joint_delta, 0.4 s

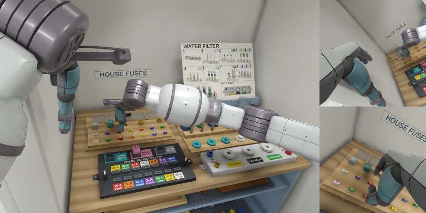R joints 95 8 -70 76 31 -81 74, 880 157 79, 4 13 -99, 99 -17 2, 20, tips 24 30 134, 25 86 135, 8 54 92. L joints 79 72 -14 134 68 -95 38, 574 360 410, 25 9 -96, -97 9 -24, 119, tips 22 14 152, 30 -130 154, 6 -130 154. Torso joints 452. Base. Camera 132 362 650, 75 -41 -52, -44 -90 7

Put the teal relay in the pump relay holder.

R519441499340493593459501t500500500i500500500m500500499 L496501501501500503501500 T501 B500500500
